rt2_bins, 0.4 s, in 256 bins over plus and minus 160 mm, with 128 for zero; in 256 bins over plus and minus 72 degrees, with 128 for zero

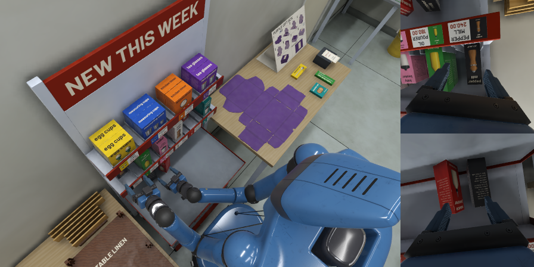R 579 98 817, 91 0 -41, 0 100 0, 79. L 578 264 1052, 94 -11 -32, 20 94 26, 79. Base. Camera 191 387 2160, 28 -40 -87, -74 -67 7

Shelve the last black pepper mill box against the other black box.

0 147 165 114 128 130 113 42 127 134 126 129 127 128 41 128 128 128
